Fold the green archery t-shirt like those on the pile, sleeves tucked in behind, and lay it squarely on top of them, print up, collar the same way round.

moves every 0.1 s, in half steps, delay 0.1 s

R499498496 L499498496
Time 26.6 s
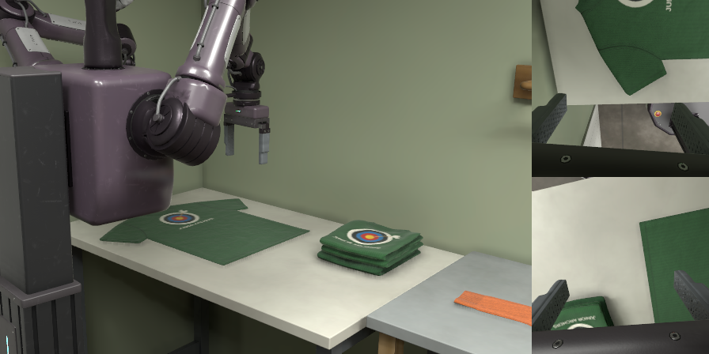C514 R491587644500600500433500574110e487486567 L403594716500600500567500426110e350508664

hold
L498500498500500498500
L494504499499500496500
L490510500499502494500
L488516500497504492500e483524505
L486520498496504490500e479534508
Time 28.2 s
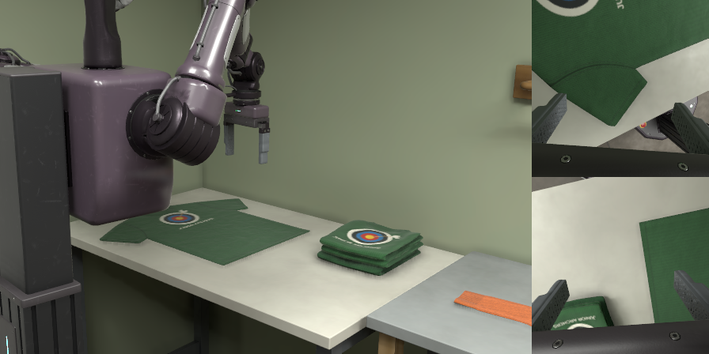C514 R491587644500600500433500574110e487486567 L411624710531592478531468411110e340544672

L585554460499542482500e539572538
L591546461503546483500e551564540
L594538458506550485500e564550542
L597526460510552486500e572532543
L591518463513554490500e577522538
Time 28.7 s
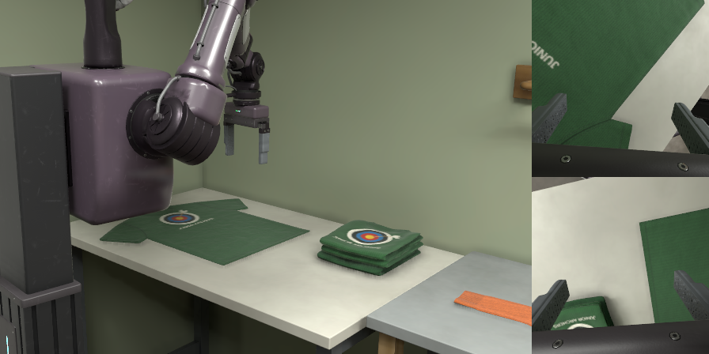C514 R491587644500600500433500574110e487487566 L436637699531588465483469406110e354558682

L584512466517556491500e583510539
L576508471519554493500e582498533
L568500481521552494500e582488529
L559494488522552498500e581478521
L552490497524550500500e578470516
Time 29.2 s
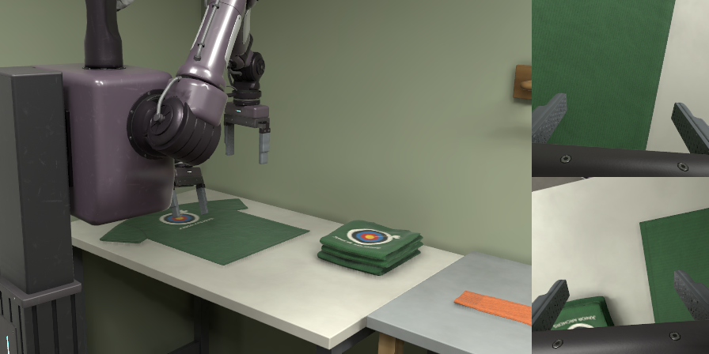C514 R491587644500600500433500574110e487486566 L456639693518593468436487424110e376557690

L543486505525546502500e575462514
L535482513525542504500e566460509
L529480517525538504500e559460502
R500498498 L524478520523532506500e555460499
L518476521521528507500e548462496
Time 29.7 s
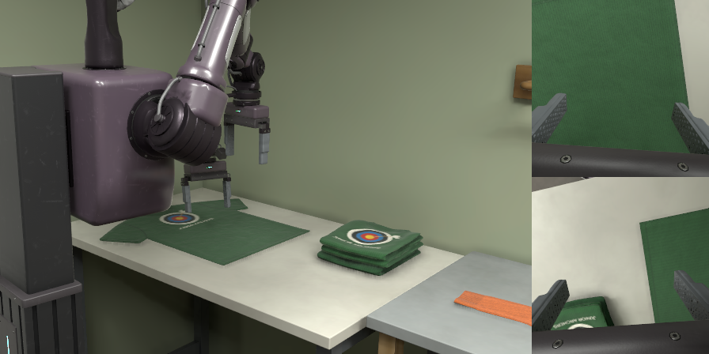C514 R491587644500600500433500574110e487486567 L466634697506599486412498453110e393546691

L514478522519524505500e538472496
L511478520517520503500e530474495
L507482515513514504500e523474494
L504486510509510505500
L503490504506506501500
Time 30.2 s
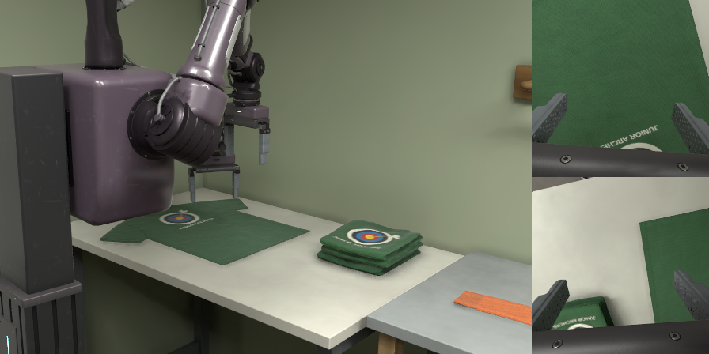C514 R491588644500600500433500574110e487487567 L469630703500600499405500468110e400538690

hold
hold
hold
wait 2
L499498494
hold
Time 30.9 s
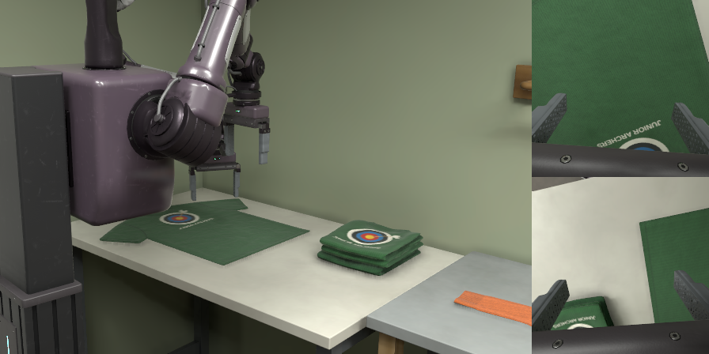C514 R491587644500600500433500574110e487487567 L469629703500600500405500469110e399538690

hold
L499498496
hold
B500500501
B502500508
B505500522
B509500538
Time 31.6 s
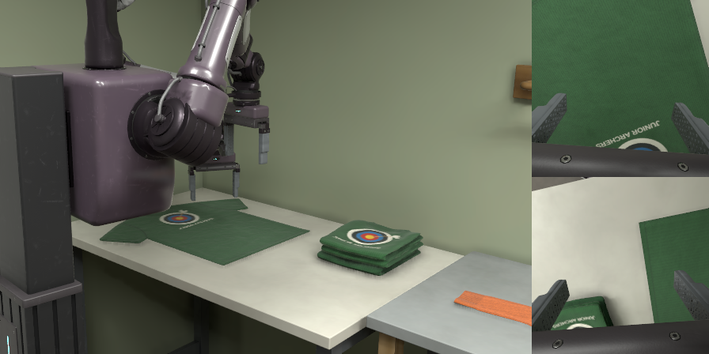C514 R490587645500600500432500573110e487487569 L467629704500600500405500468110e396538690

B512501551
B514501561
B515501567
B516501570
B516501568
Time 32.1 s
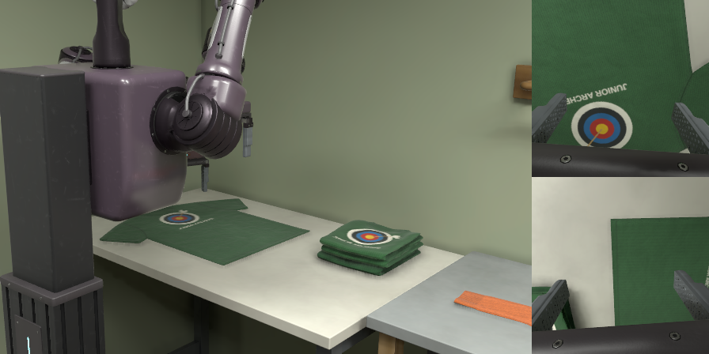C514 R475588665500600500417500556110e489487592 L440629717500600500415500448110e372538688

B514501563
B512501554
B510500543
B507500529
L503496497 B503500513
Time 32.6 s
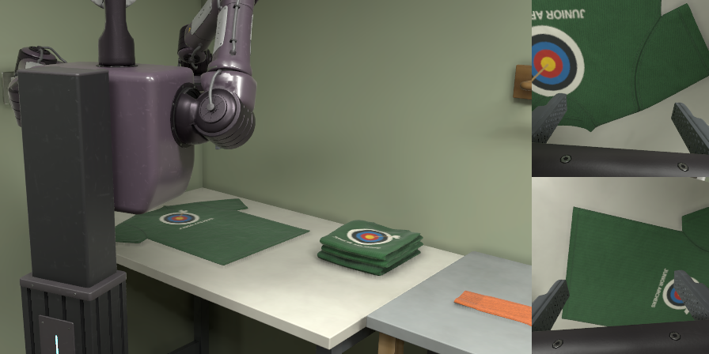C514 R457587681500600500408500538110e487486610 L412629724501600500427501431110e353538682

hold
hold
hold
hold
hold
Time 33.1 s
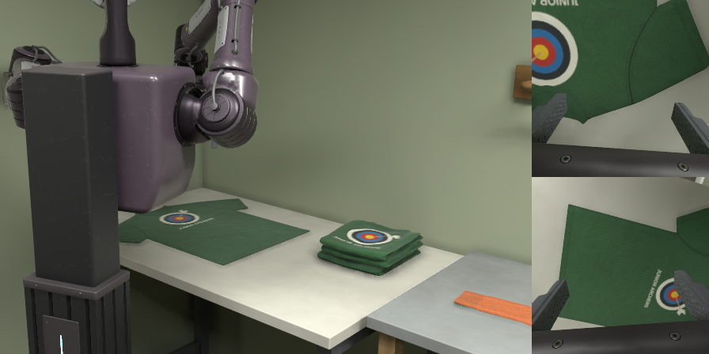C514 R457587681500600500407500537110e487487610 L411629724500600500428501430110e353538682

hold
hold
hold
E495500
E474498
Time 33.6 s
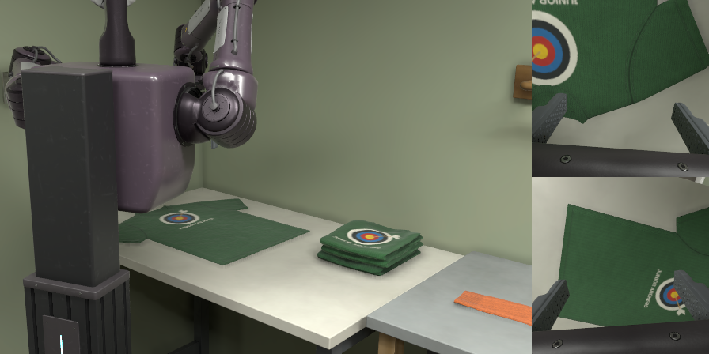C514 R457587681500600500407500537110e487487610 L411629724500600500428500430110e353538682

E441496
E409493
E390492
E389492
E407494
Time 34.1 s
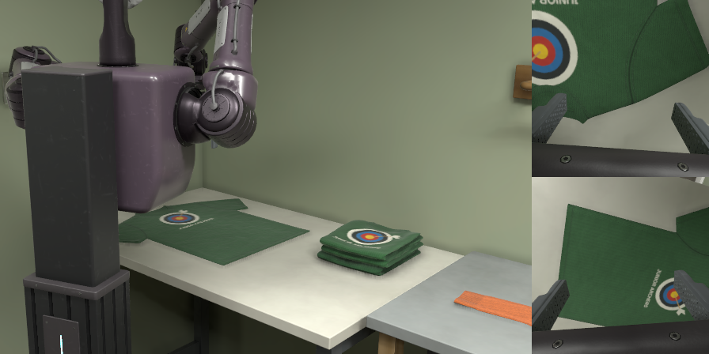C514 R456587681500600500407500537110e487487610 L411629725500600500428500430110e353538682

E440496
hold
hold
hold
hold
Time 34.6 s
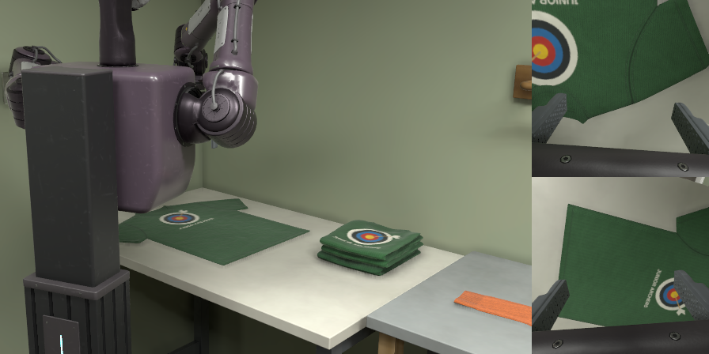C514 R456587681500600500407500537110e487487610 L411629725500600500428500430110e353538682

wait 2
R505502496500504500460 L500500500500500500460
R509506494500508500460 L500500500500500500460
R512514493500514500460 L501502502500500500460
R518520491500520500500 L500502504
R523524489500526500460 L498504507500498500460
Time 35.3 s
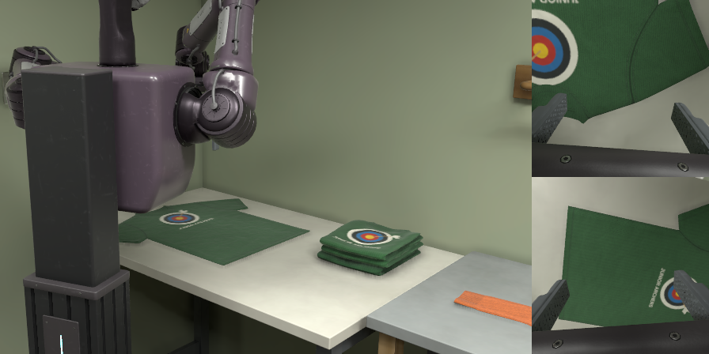C514 R458590681500600500410500544096e489487611 L410630725501600500428500430096e354539683

R527528487502530499467 L500506511500498500467
R526534485500532500500 L500508511
R526536485500534500500 L499508513501498502500
R527536487500534500500 L497510514
R527534487500534500500e535522518 L498512511502498499500
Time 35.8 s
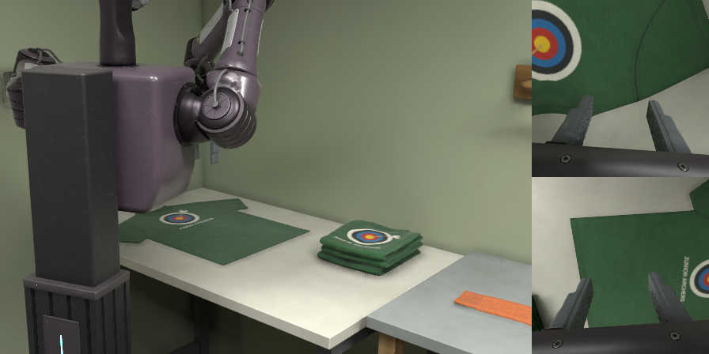C514 R465599678500600500428500569056e496490614 L410632729500600500429500429056e357540684

R525534486502534499500e543530522 L498512511
R523536487502534499500e546534525 L498510511500498500500
R523536489500534500500e544536526 L500510511500498500500
R523536489501534502500e544540524 L499512509
R522538489500534500500e543544522 L499514509500498500500
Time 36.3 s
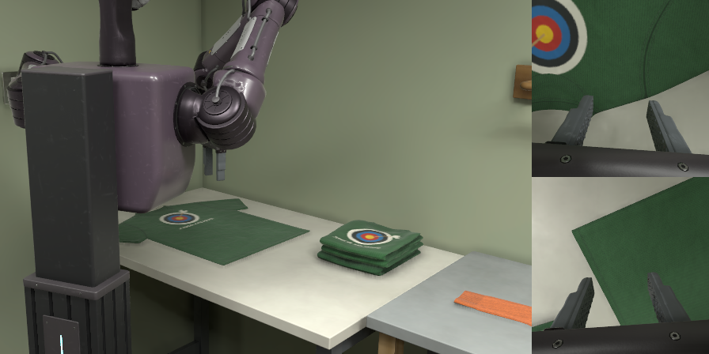C514 R472609675500600500454500589056e509499619 L409636733500600500430500428056e359542685

R520538490500534500500e540546521 L499512509
R520538490500536500500e538546520 L498512507500498500500
R520536490500536500500e530540516 L498514505
R518538491502534499500 L498514507501498502500
R518538491502534499500 L500512506
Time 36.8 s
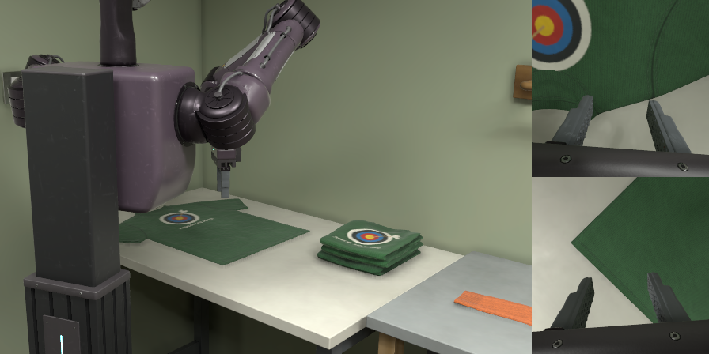C514 R477620673500600500486500599056e518510623 L409640736500600500432500427056e361544685

R517538489500534500500e524540512 L500512504502498499500
R516538492500534500500e529550512 L499514503
R514538492500534500500 L500514504500498500500
R514538492500534500500 L501514504500498500500
R513538495500534500500 L501514502
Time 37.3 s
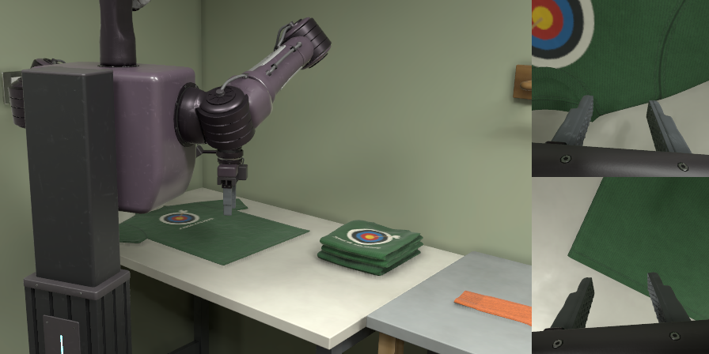C514 R481631671500600500519500598056e524520625 L409645738500600500433500426056e363547686

R513540495502534499500 L500516500
R510540494502534499500 L500516500
R510538494501532502500 L500516500
R509538494501528502500 L500518500
R509540494500524500500 L500518500
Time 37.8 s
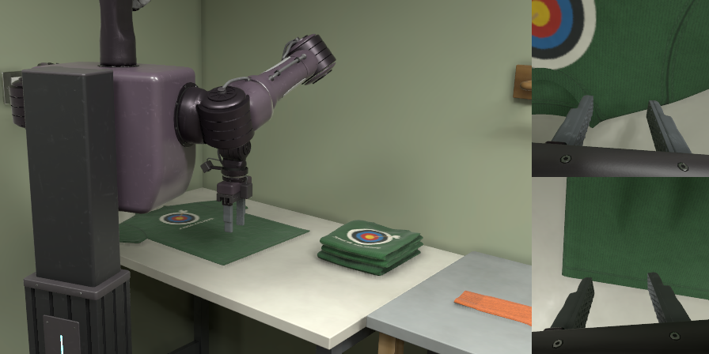C514 R484642670500600500549500587056e527529627 L409650739500600500433500426056e365550686

R509540494500520500500 L500514500
R507538497500518500500e504540509 L499512498
R507532497500516500500e507544506 L501512497
R505526496502514499500e509534501 L501508497
R503518497502510499500e501526504 L501504497
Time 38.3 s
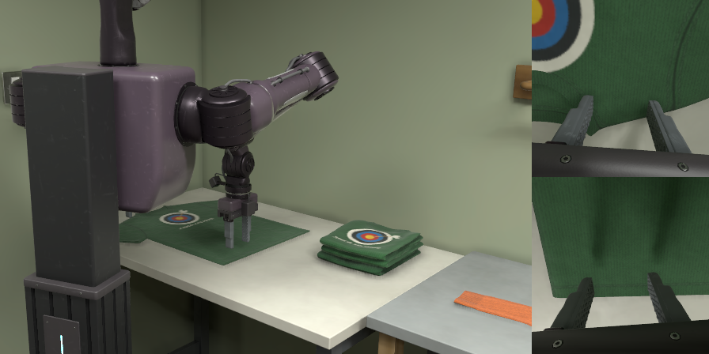C514 R486653670500600500564500577056e529538628 L409654740500600500433500426056e366552687

R500512496500506500500e498516505 L499502498
hold
hold
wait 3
R501498497 L499496496
R502498495
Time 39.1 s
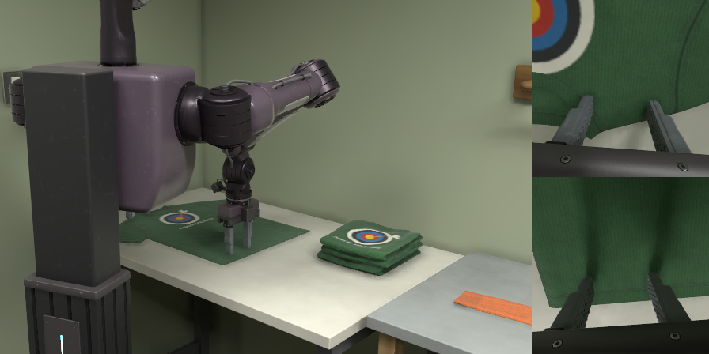C514 R486655670500600500567500575056e529540628 L409655740500600500433500426056e366552687

hold
R501498497
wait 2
R499500498 L500500496
R501504497 L499502496
R501506497 L499506496
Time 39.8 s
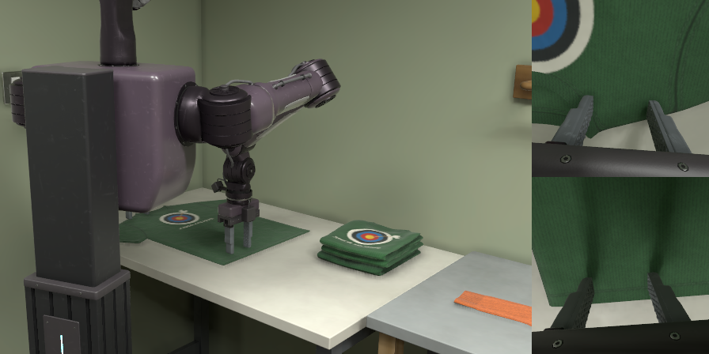C514 R487655670500600500567500575056e529540628 L409655740500600500433500426056e366552687

R502508499 L499506496
R502508499 L500506496
R501506497 L501506497
R499506498 L501506497
hold
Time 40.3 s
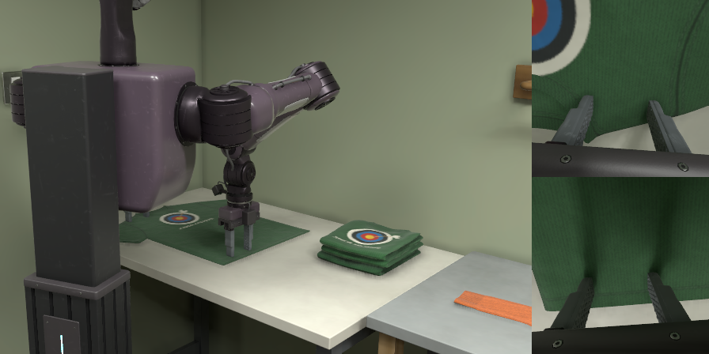C514 R487657670500600500567500574056e529541629 L408657740500600500433500426056e367553687

R501504497 L499502496
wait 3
R501502497500500500497 L501502497500500500497
hold
hold
R499504498500500500508 L499502496500500500508
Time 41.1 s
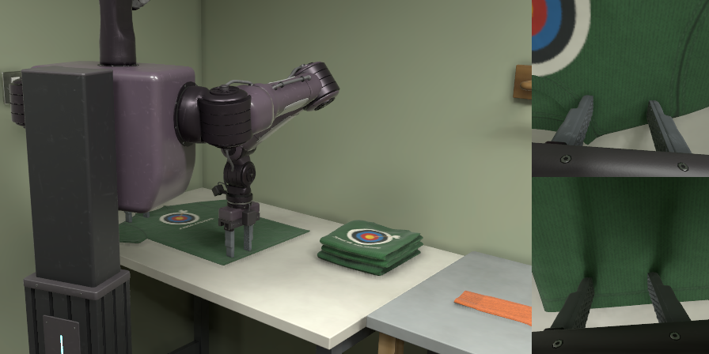C514 R487657670500600500567500575056e529542629 L408657739500600500433500426056e367553687

R499504498500500500497 L499502496500500500497
hold
hold
R501504497500500500508
R501504497500500500497 L499502498500498500497
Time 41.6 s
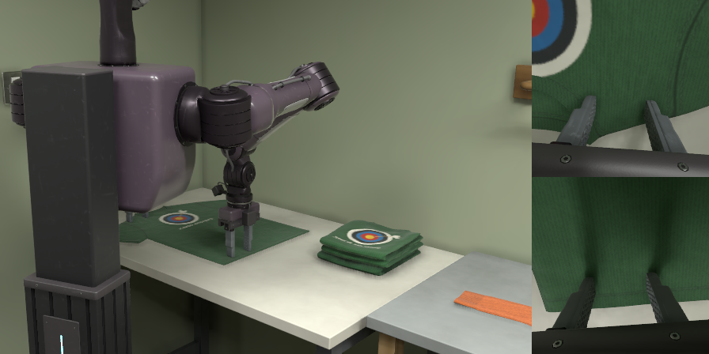C514 R487657670500600500567500575050e529542629 L408657739500600500433500426050e367553687

hold
L501502497501500502497
hold
L499502496500500500497
R501504497500500500497
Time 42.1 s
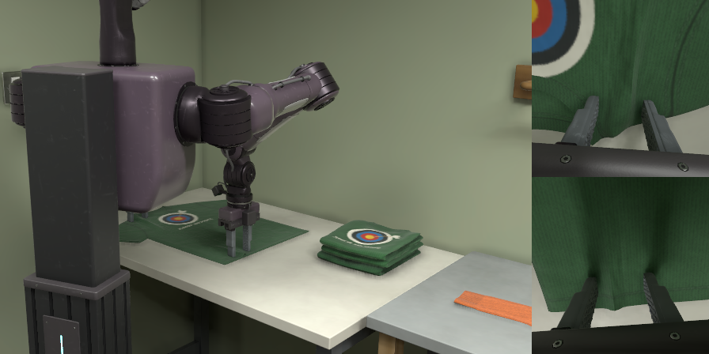C514 R487657670500600500567500575047e529542629 L408657739500600500433500425042e367553687

L499502498500500500497
R500504496500500500497
L499502496500500500497
R501504497500500500497
L499502498500500500497
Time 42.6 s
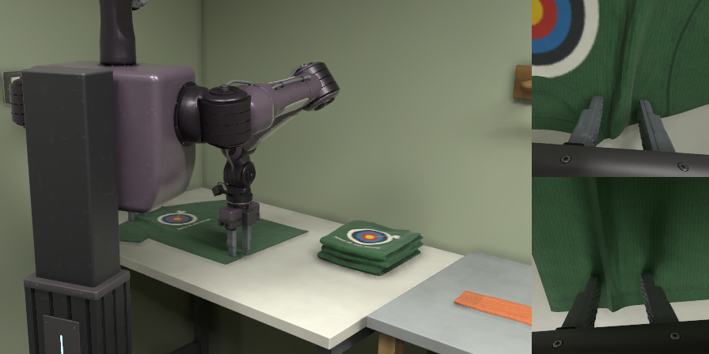C514 R487657670500600500566500575039e529542629 L408657739500600500433500425036e367553687

R501504497500500500497
L499502496500500500497
R500504496500502500497
L499502498501500502497
R500504496500500500497
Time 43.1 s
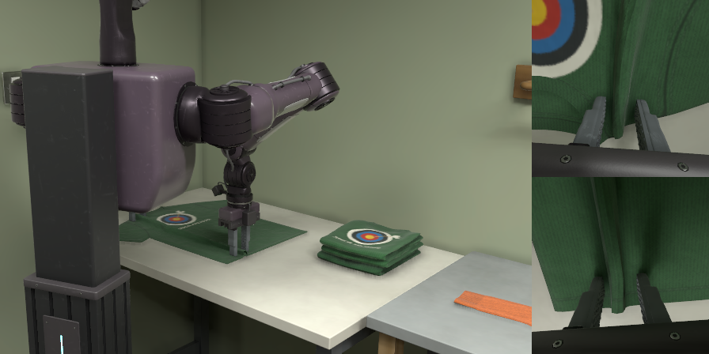C514 R487657670500600500567500574033e529542629 L408657739500600500433500426027e367553687

L499502496500500500497
R501504497500500500497
L499502496500500500497
R501504497500500500497
L499502498500500500497
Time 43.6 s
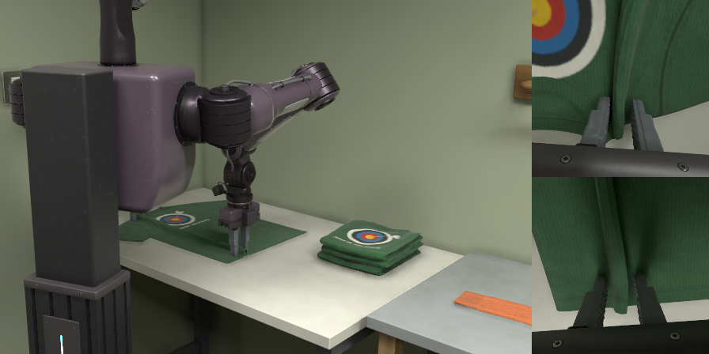C514 R487657670500600500567500574025e529542629 L408657739500600500433500426021e367553687

R500504496500500500497
L499502496500500500497
R501504497500500500497
L499502498500500500497
R500504496500500500497
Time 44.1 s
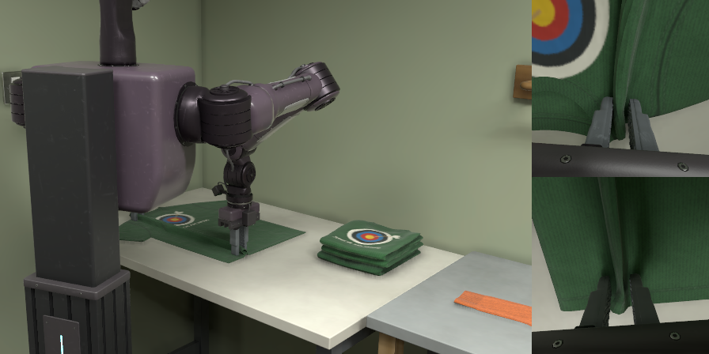C514 R487657670500600501567500574019e529542629 L408657739501600500433501426013e367554687

L499502496501498502497
R501504497498500501497
L499502498500500500497
R500504496500500500497
hold
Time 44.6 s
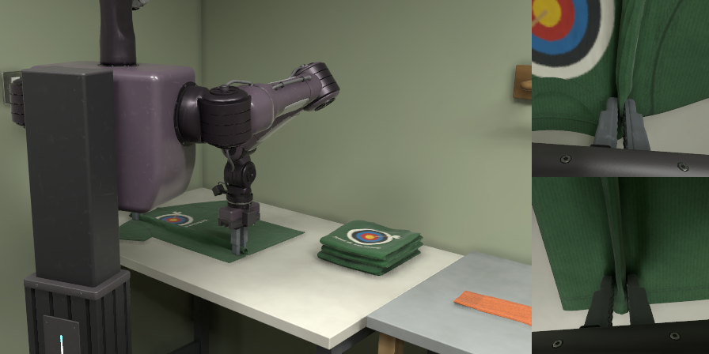C514 R487657670500600500567500575011e529542629 L408657740500600500433501425006e367554687

R501504497500500500497
hold
R500504496500500500497
hold
hold
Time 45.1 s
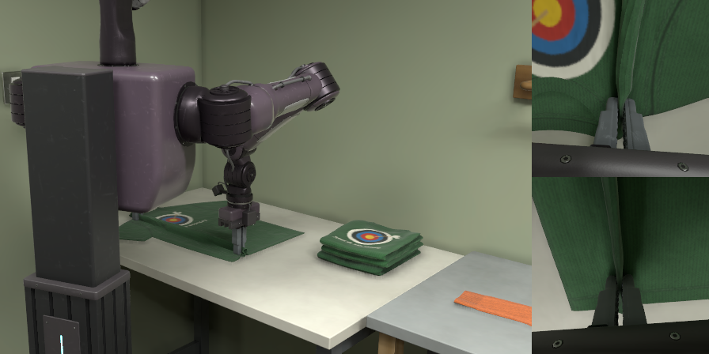C514 R487657670500600501567500575004e529542629 L408657740500600500433500425006e367554687

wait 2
R500498496 L499498498500500500497
R501490497 L499490498
R503480497 L502478499
R503470497 L502468499
R504464499 L502462499
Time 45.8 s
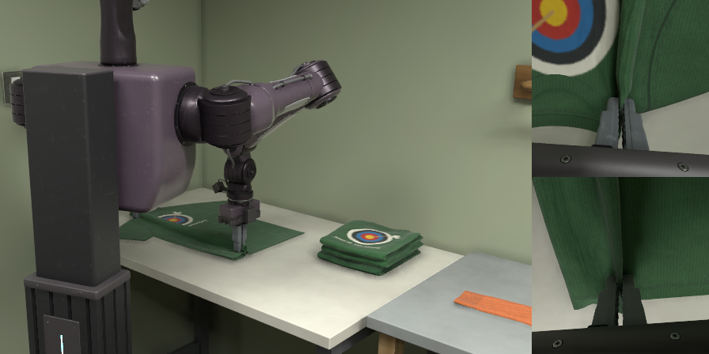C514 R487653670499600500567500575004e530539627 L409653740500600500433500425004e366551687

R504464500 L503462501
R503464503 L505462502
R505464502 L506464504
R507464502499500498500 L506464504
R505464502 L505464502
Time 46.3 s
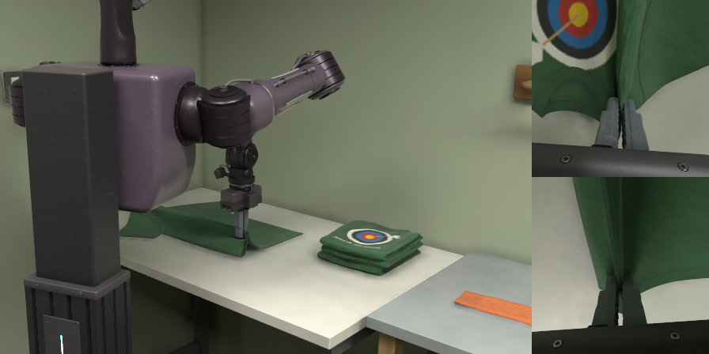C514 R488644671500600500567500575004e532534625 L410644742500600500433501426004e366547687

R506464504 L506464504
R506466504 L507464506
R509468505 L506466504
R509470505 L507468506e524482501
R506476504e497486497 L505476502e524486501
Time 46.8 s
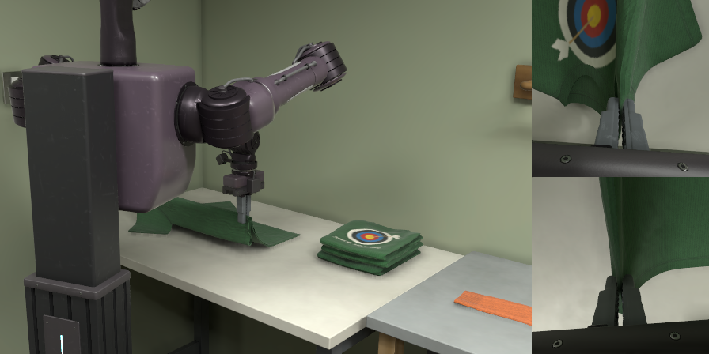C514 R490635673500600500567500575004e532529623 L412635744500600500433500425004e368542686

R505484502e496488500 L504482500
hold
L499496498
R499498498
hold
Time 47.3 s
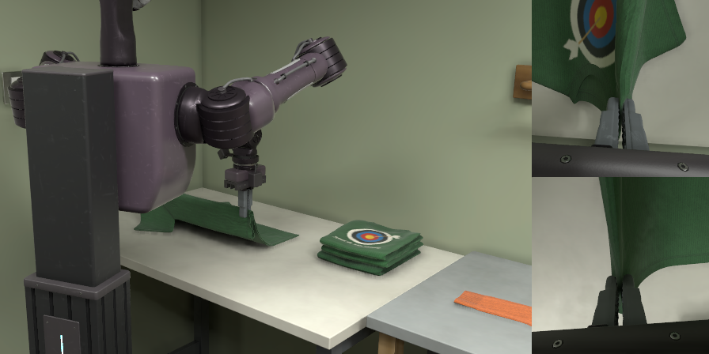C514 R491633674500600500567500575004e532527622 L412633744500600500433500425004e369541686

hold
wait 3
R504494499 L502492499
R505486502 L505484502
R509476505 L509474505
R512468508 L509468507
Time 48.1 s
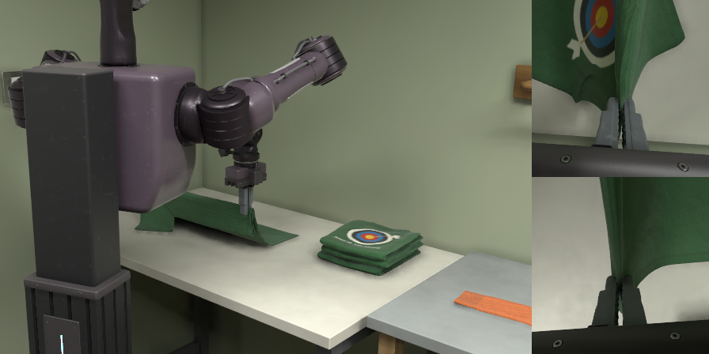C514 R492630675500600500567500575004e532526622 L413630745500600500433500425004e370540686

R513464510 L512464508
R513462510 L512464508
R513464510 L513462510
R511464511 L511462511e544482498
R511464511 L512464508e546482497
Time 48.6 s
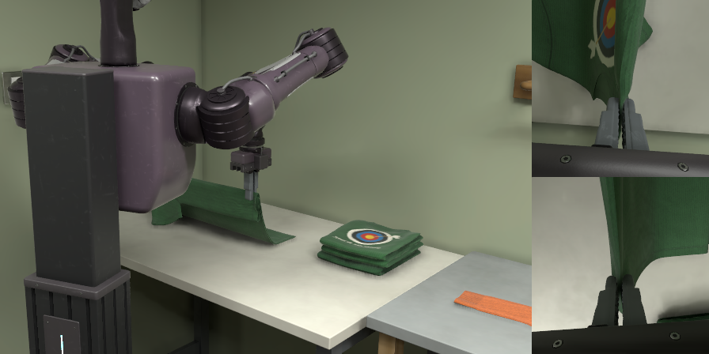C514 R495620678500600500567500575004e532521619 L416620749500600500433500425004e377536686

R513462510 L512462508
R513464510 L510464509
R511466511 L510466509
R507474508 L508474503e543494496
R506482504 L504482500e533494496
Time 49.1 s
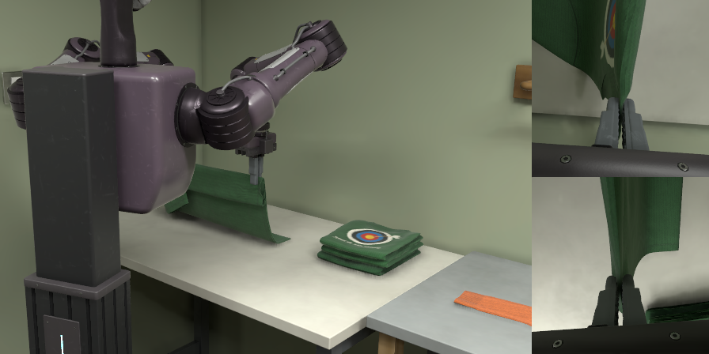C514 R498611682500600500567500575004e530518618 L420611752500600500433500425004e386532685

R504490499 L501488497e525502499
Le517504500
L498500494
hold
hold
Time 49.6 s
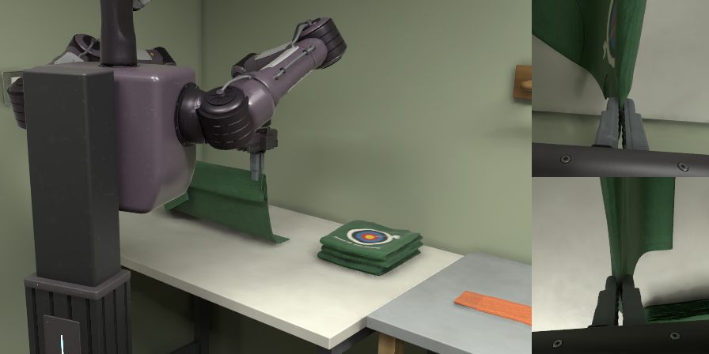C514 R498610682500600500567500575004e530517618 L420610753500600500433500426004e387531684

hold
hold
R499498498
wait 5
R498500494 L497500493
R497502493 L494502491
R494502491502500499500 L491502488
R492504490 L490504487502500499500
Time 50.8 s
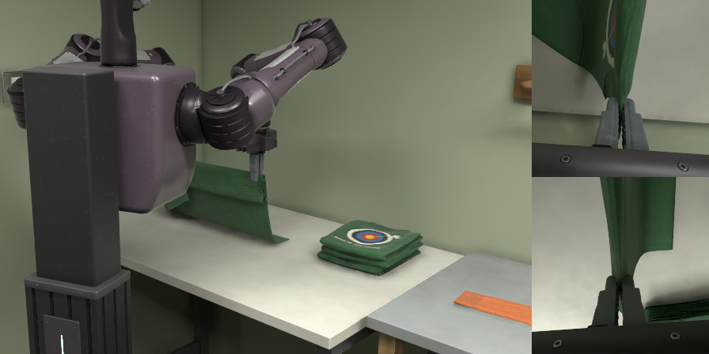C514 R497611681500600500567499575004e531517618 L419611752500600500433500425004e385531685

R490506485504500499500 L487508484
R489510483503500497500 L486510482503500497500
R486512482503500497500 L486510480503500497500
R483514479503500497500 L483512479503500497500
R482516477503500497500 L482516477503500497500
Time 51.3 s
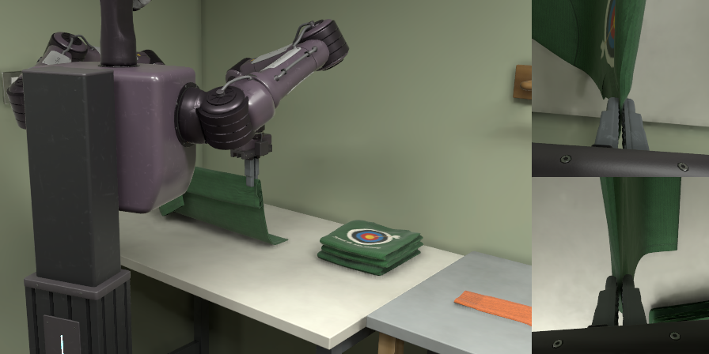C514 R494614677503600503567496575004e532518617 L415614748503600503433504426004e372530684

R482518477503500497500 L482518475505500496500
R483520479505500496500 L482520477505500496500
R483520479 L482520477503500497500
R483522479504500499500e495504509 L483520479504500499500
R485524478505500496500 L483522479506500498500
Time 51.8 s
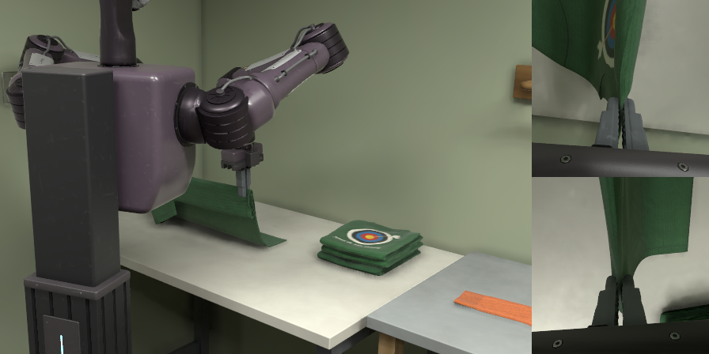C514 R489620672505600506566492574004e532520618 L411620742506600506434509426004e359532683

R486524480505500496500 L485524478505500496500
R484524481503500497500 L483526479503500497500
R486526480503500497500 L484526481503500497500
R486526480505500496500 L486524480505500496500
R486526480505500496500 L486524480505500496500
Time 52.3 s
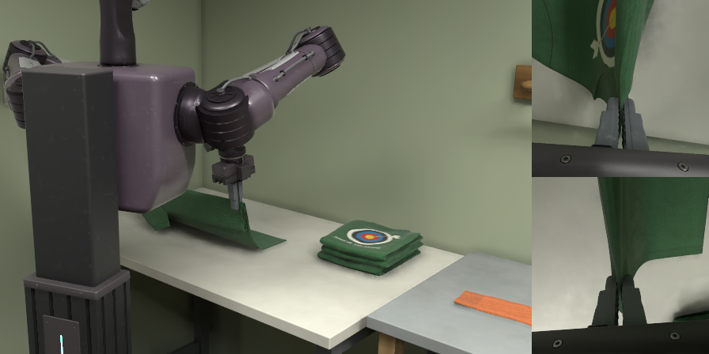C514 R485627667509599510566486574004e530522621 L406627737509599510434514426004e349535680

R485526478505500496500 L486524480503500497500
R486526480 L486524480503500497500
R486524480504500499500 L484524481505500496500
R486524480505500496500 L486524480505500496500
R486524480505500496500 L485524478503500497500
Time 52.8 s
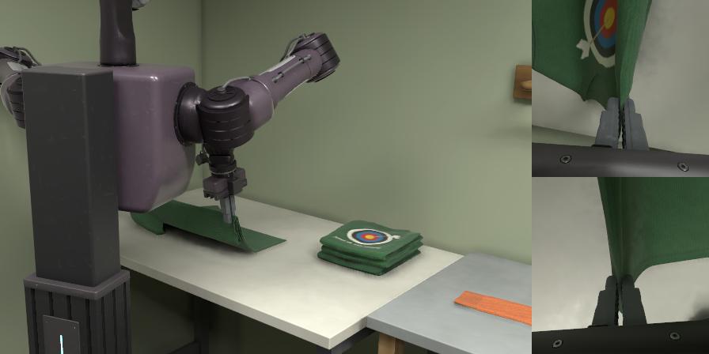C514 R480634662512598514566482573004e527526626 L402634732513598514435519427004e341539677

R485524478505500496500 L483522479505500496500
R485524478507500495500 L484522481507500495500
R486524480507500495500 L486522480507500495500
R486524480506500493500 L486522480507500495500
R486522480506500493500 L486522480509500494500
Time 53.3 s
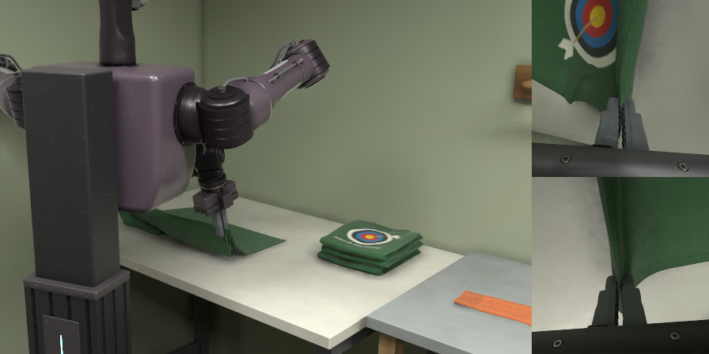C514 R476641657517597519565475572004e522530631 L397641727517597519435525428004e332543672

R483522479507500495500 L484524481508500493500e470526477
R483522479509500494500 L483522479506500493500
R485522478508500493500 L485520478507500495500
R485522478506500493500 L485520478507500495500
R485520478507500495500 L483518479506500493500
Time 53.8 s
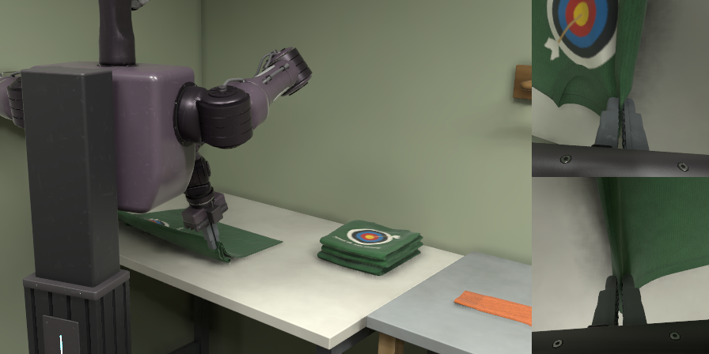C514 R471648652522594525563467570004e512536638 L393648722522594525437533430004e324548665

R485518478507500495500 L482516477506500493500e471518470
R482516475507500495500e456518519 L482514477507500495500e476520471
R482512477505500496500e455514517 L482512477507500495500e480514476
R483512479505500496500 L483510479505500496500
R486510480 L486510480503500497500
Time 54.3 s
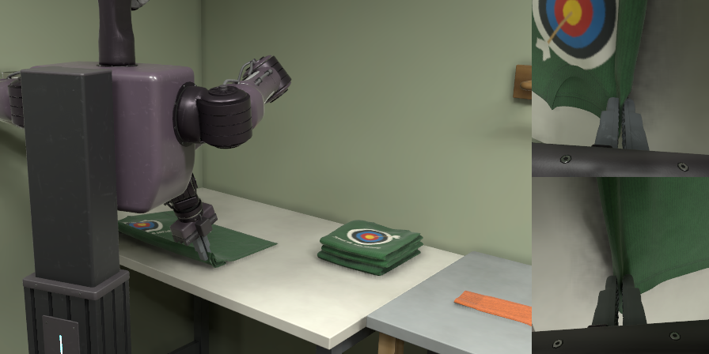C514 R466652646526592530561461568004e501541643 L388652717526592529439539431004e317552656

R489508483503500497500 L489508483504500499500
R490506485503500497500 L490504485504500499500
R491504488 L490502487503500497500
R494502491502500499500 L494502490
R497500493 L497502493
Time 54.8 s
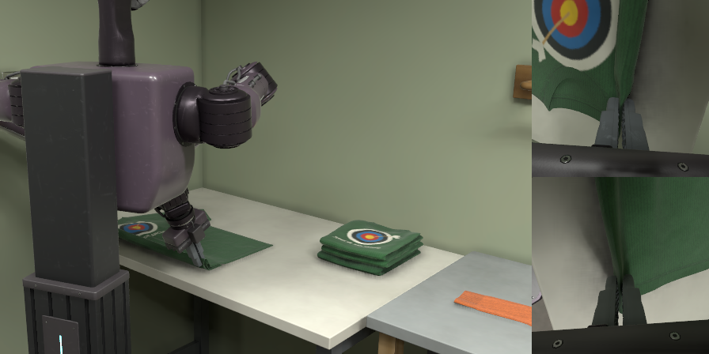C514 R463654643528591531561458568004e495544645 L385654713528591531440542432004e314553652

R500500494
hold
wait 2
R501500497500500500520 L499496498500500500520
hold
L502498499
